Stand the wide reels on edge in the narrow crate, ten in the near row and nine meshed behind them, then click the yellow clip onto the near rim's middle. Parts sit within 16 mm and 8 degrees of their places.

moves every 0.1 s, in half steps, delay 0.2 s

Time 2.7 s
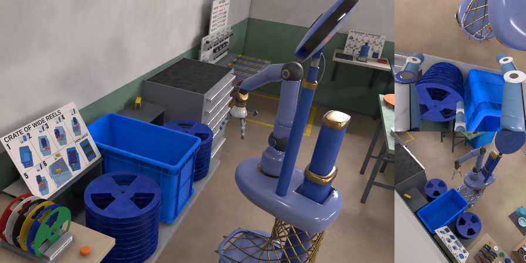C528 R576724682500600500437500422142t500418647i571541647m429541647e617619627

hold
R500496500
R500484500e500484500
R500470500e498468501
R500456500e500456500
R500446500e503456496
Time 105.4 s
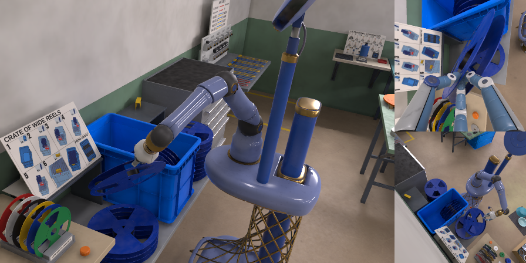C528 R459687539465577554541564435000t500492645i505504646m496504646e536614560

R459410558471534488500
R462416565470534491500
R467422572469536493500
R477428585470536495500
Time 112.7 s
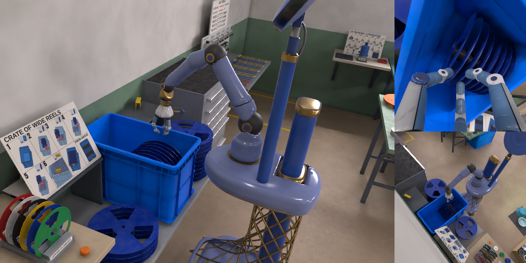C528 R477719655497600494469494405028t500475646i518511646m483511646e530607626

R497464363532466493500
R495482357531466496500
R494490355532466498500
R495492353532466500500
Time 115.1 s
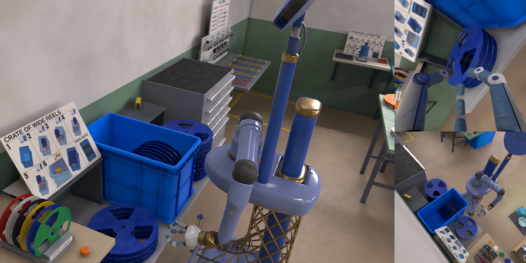C528 R498786540414526543523596487029t500477646i520512647m481511647e562684520

R460554519502492506500
R460526519501496502500
R473508513
hold
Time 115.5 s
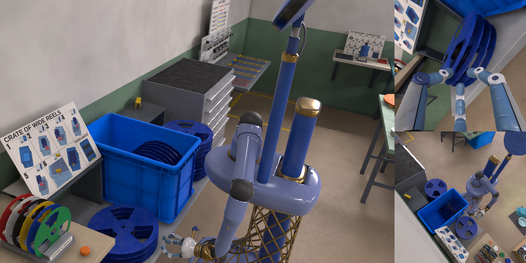C528 R492802542409519537517598493030t500477646i520512647m481511647e563710527

hold
R498500501
R496500502t500502501i497498500m503498500
R485500506t500504501i495497500m505497500
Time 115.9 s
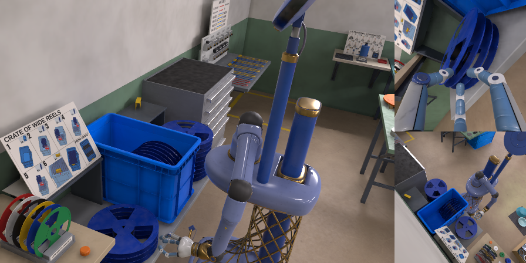C528 R489803543409519536518598493030t500477646i520512647m481511647e562711528

R473500509t500505500
R464500513t500506500i495497500m505497500
R463498515t500506500i495497500m505497500
R467498514t500506500i495497500m505497500
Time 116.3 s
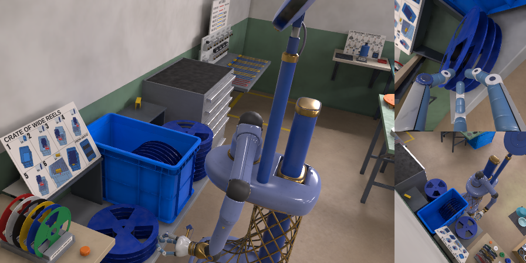C528 R486803545409519537518598493020t500481647i515509647m485509647e560711528

R474500511t500506500i495497500m505497500
R482500508t500506499i495497499m505497499
R490500506t500506499i495497499m505497499
Rt500500499i495497500m505497500
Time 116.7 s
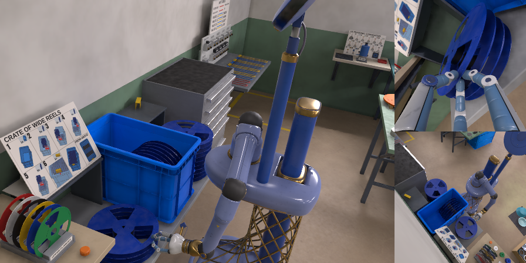C528 R479803547409519537518598493007t500488647i510506647m490506647e556712530

R498500501
Rt500509496i491494494m510494494
Rt500524486i474485477m526485477
R500496500t500535475i463479458m537478457
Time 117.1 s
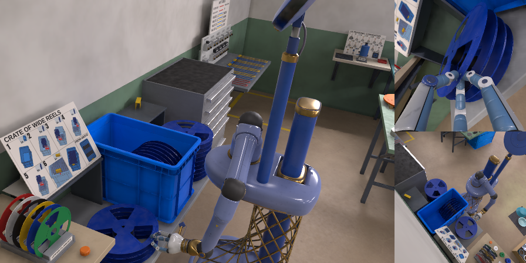C528 R478803548409519536518598493002t500488647i507504648m493504648e556712530

R502482499499500498500t500536471i461478453m539477452
R501462497498500496500m538477453
R500434494498502494500i462477454
R498414490497504493500
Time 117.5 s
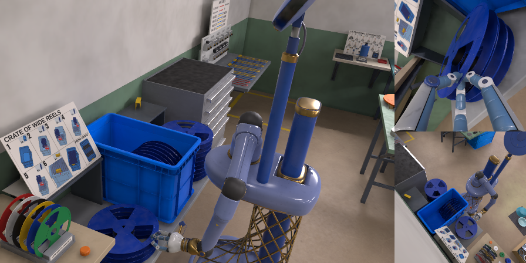C528 R478800548409520536519598492000t500493645i505504646m496504646e556710529

R494390485495508489500
R488372481494514485500m538477454
R483362479491518484500
R479360476491522482500
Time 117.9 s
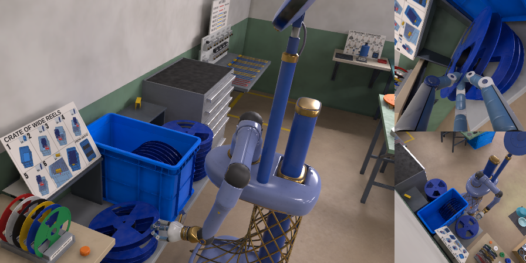C528 R478781545412528538525596489000t500493645i505504646m496504646e556690522

R475360476490524480500e463340537
R471360477488526481500
R471360482489526483500
R470362484489524483500
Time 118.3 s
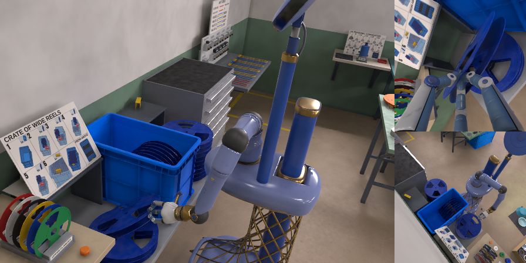C528 R474753541424544548537590476000t500492645i505504646m496504646e549654525

R468360485487524484500
R467360488487526484500
R466362492485526485500
R465362495483526485500
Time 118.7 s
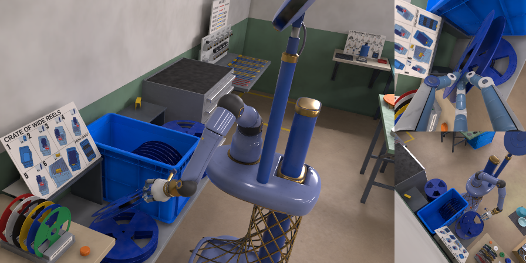C528 R468725538440558554543581460000t500492645i505504646m496504646e542628540

R463360500483526485500
R462362507481528486500
R459370517479530485500
R456378529476532484500
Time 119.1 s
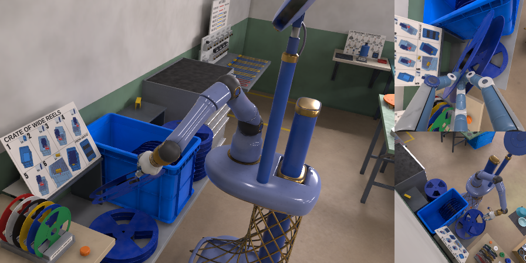C528 R462697538458572555543570442000t500492645i505504646m496504646e538616554

R455390543472532485500
R454402551470534486500
R457412559471534488500
R461418564470534491500
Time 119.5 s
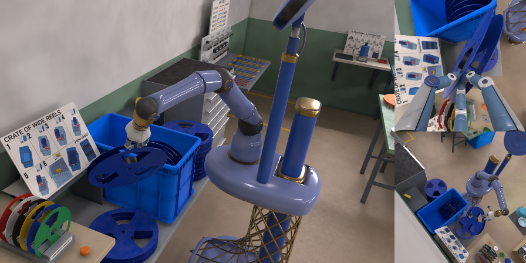C528 R454674544479586547534552422000t500493645i505504646m496504646e532613564

R470422573471534493500
R476426583470536495500
R486436601471536497500
R496446616471536497500
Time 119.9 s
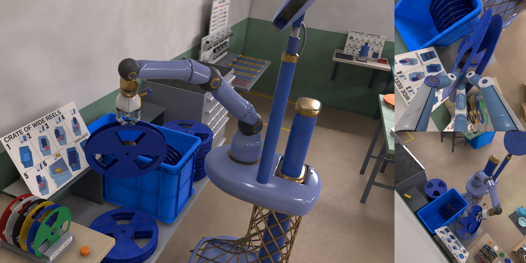C528 R447657557495595530515530406000t500493645i505504646m496504646e523616573

R510454628474534500500
R518460631475532502500
R525466633477530503500
R531474632482526503500
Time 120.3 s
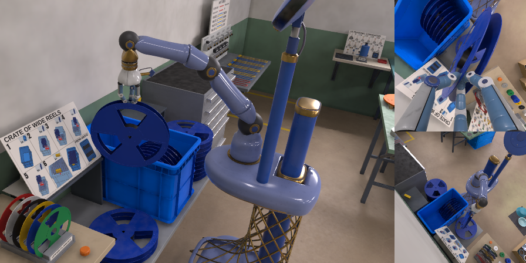C528 R447647581500599510491510401000t500493645i505504646m496504646e522611589

R538482629487518501500
R545488629490512502500
R546494628494508500500
R548498627496506502500e535482531
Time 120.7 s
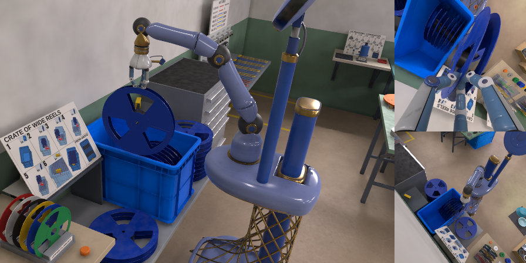C528 R454643609499600497474497403000t500493645i505504646m496504646e532602604

R548500627496506502500
R548498627494506502500
R550498631496506502500
R550500626496506502500
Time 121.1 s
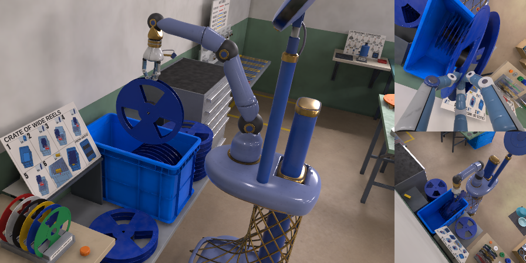C528 R464643635497600493470492405000t500493645i505504646m496504646e540598612

R546502615496506502500
R541504604496504502500
R536508591498504501500
R532514578498504501500
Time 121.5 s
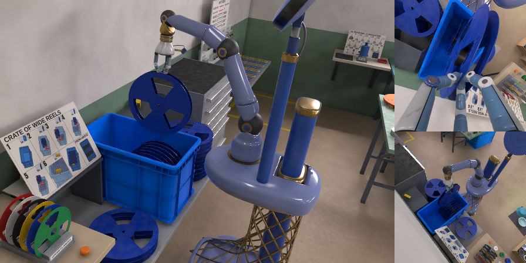C528 R474643661496599489466488407000t500493645i505504646m496504646e542599621

R525518561
R520522548498502501500
R514522533
R509516522
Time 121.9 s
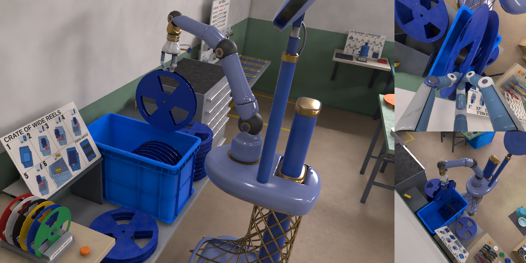C528 R480647676495599487464486408000t500493645i505504646m496504646e541601628

R505508511
hold
hold
hold
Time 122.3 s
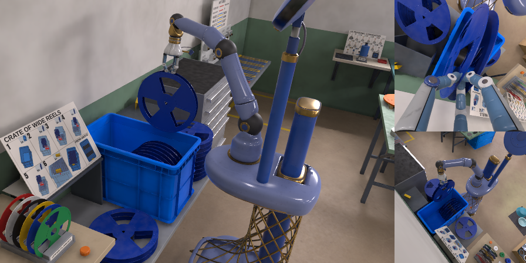C528 R482650680495599487464486408000t500493645i505504646m496504646e541602631

hold
R498512496500502500500
R499530492
R497548488502502499500
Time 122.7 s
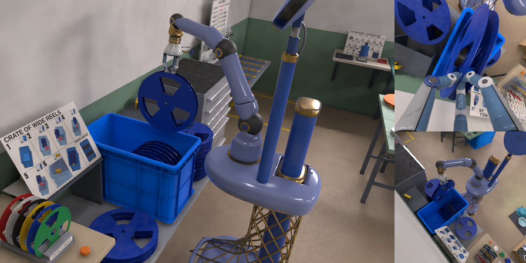C528 R482650680495599487464486408000t500493645i505504646m496504646e541602631

R496562484504504498500
R494580481504504498500
R495596478504504498500
R496602480504504498500
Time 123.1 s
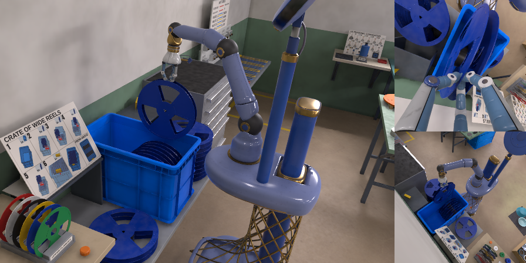C528 R481662677495599488461487409000t500493645i505504646m496504646e542601628

R498604484e485504491
R499604487
R500606489
R501604491
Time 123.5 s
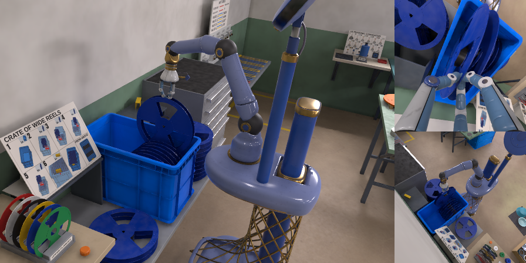C528 R480684674496599490460489409000t500493645i505504646m496504646e541601626

R501604491
R501604491
R501604491
R501604491
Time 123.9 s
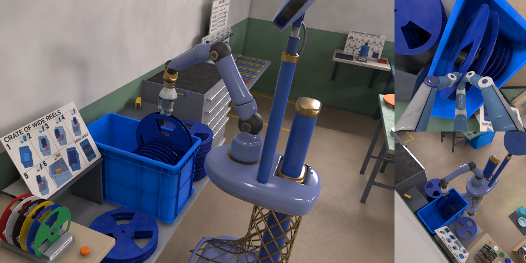C528 R480707672496599490460489409000t500493645i505504646m496504646e535605629

R500600489
R500582489
R499560487499500503500
R500542489495500504500
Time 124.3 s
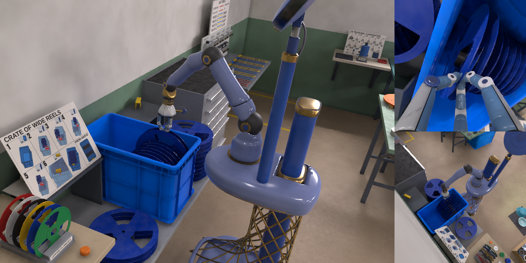C528 R480729669496599490460489409000t500493645i505504646m496504646e528612634

R498532490493502503500
R499526492494500502500
R498520494e489512505
R499518498
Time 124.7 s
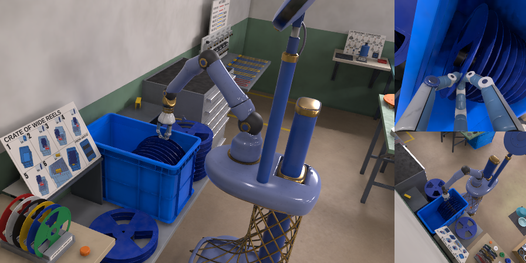C528 R479738667495599487460486410000t500493645i505504646m496504646e525617638

R500514500
hold
R502502499
hold
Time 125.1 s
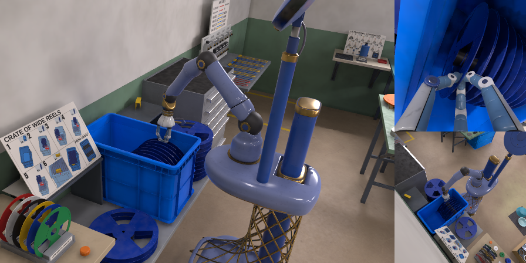C528 R479742667494599486460485409000t500493645i505504646m496504646e523619639

hold
R499504498t500519488i477486481m523485481
R499506498t500499500i499500500m501500500
R499504498i501500500m499500500
R500502500t500499500i501500500m499500500
R500492500t500499500i501500499m499500499
R502472499500502500500t500498500i501500499m499500499
R501428497506510498500t500491500i507504500m492504500
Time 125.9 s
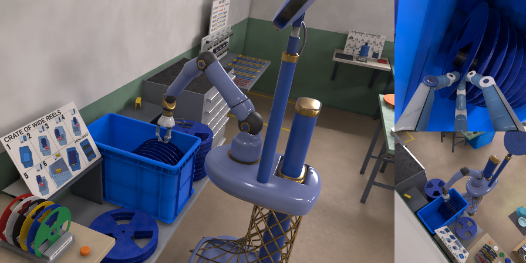C528 R479742667494599486460485409002t500491645i507506647m494506647e523619639

R503392497512522493500t500483500i513507500m486506500
R507406495511546491500t500481500i515508500m484508500
R509444496510568492500t500490500i512506500
R510470498505578491500
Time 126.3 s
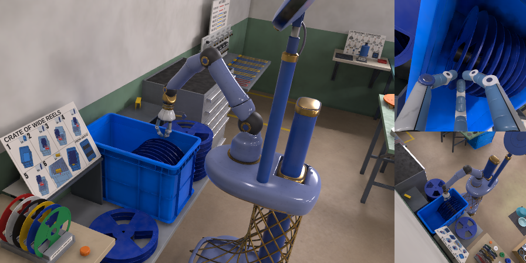C528 R479729667495599491453489412016t500482646i513508646m488509646e527612632

R512476497505580491500t500501501
R511478495502580490500e489496459
R511480495502580490500
R508482499501580491500m499500500
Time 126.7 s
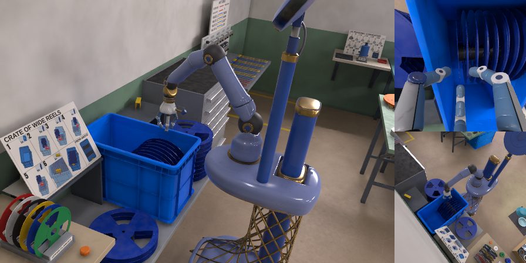C528 R481721666497600497419496442040t500471646i524514646m477514646e529607623

R510484502501580493500
R510488504500580494500
R510492504498580496500
R509492507498582496500
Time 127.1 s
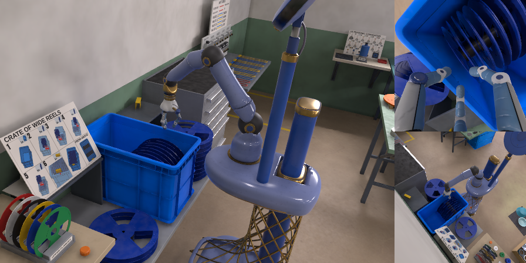C528 R484716666503600499400503504041t500472647i525514646m475514646e526607616

R509494507498582496500
R509494507499580498500e486508488
R509494507497580499500e488508488
R511492506497580499500
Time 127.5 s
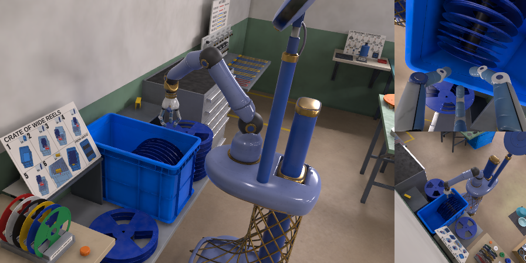C528 R486714667504600497420505559041t500472647i525514646m475514646e524608614

R511492506497580499500
R511492506497580499500
R509494507497580499500
R510494509497582499500
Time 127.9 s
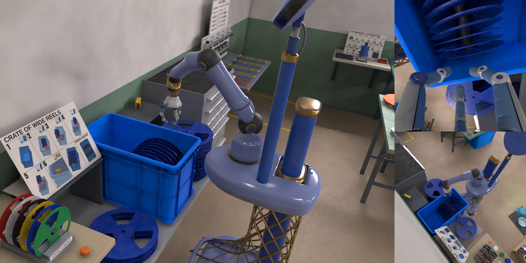C528 R488713668502600493466507594041t500472647i525514646m475514646e523609612

R515494511496580500500
R530496520488578503500e498504510
R548498537482576508500
R575504560473572518500
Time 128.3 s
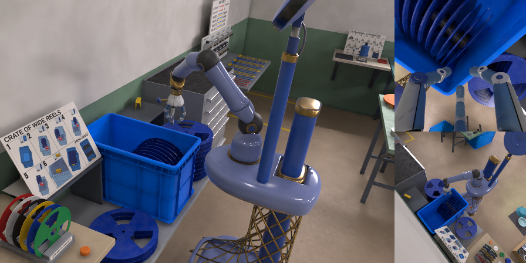C528 R490712670498600491524509597041t500472647i525514646m475514646e522609611

R594506576468566526500
R606508584466564533500
R609510580470564538500e548520621
R616518571475562543500e560526618
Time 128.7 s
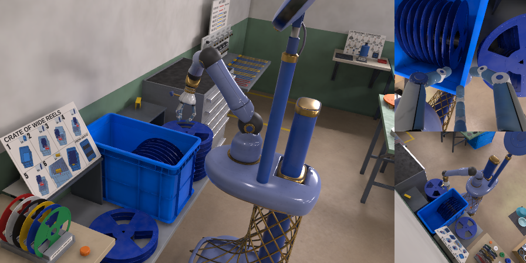C528 R504712680479595479567530568041t500472647i525514646m475514646e525610625

R626528558481560547500e574534621
R632536543485556547500e588544619
R636544530490554550500e603558618
R635548524495554550500e618574613
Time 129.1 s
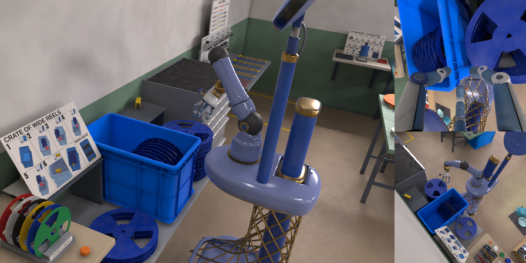C528 R527715695442579479574562527041t500472647i525514646m475514646e537615650

R635552522499554550500e633588603
R622568519502550547500e649604588
R602590512505544543500e673608563
R564614504508536536500e658620541
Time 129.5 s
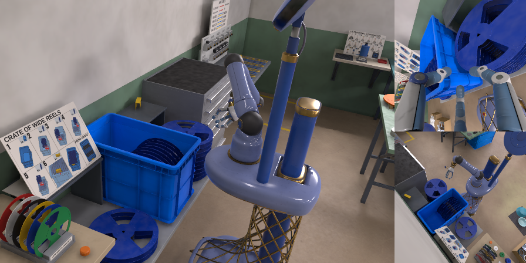C528 R554724702414551504551586498041t500472647i525514646m475514646e561630674

R530628499509528527500
R493618503507518517500
R472590510505512511500
R460554512502508506500
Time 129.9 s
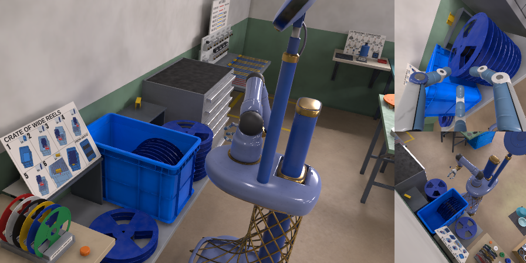C528 R568746704408525530524597492041t500472647i525514646m475515646e592656684

R459526515501504502500
R472508510
R488502503
hold
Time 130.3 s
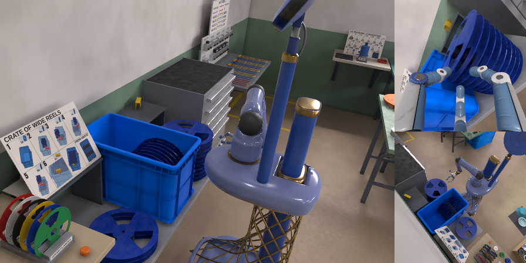C528 R563758706409519536517598493041t500472647i525514646m475514646e593670685

hold
R493500503t500505500i496498500m504498500
R486502504
R484502502t500506500i496498500
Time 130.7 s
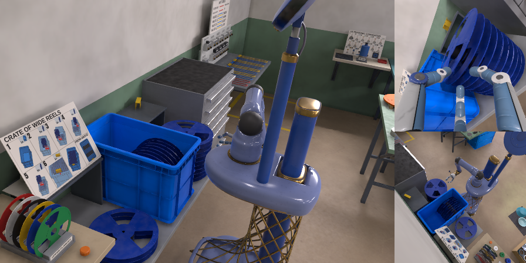C528 R560759707409519536518598493041t500472647i525514646m475514646e592670686

R484502502t500506500i496498500m504498500
R479500507t500505500i496498500m504498500
R474500511t500505500i496498500m504498500
R467500514t500505500i496497500m504497500
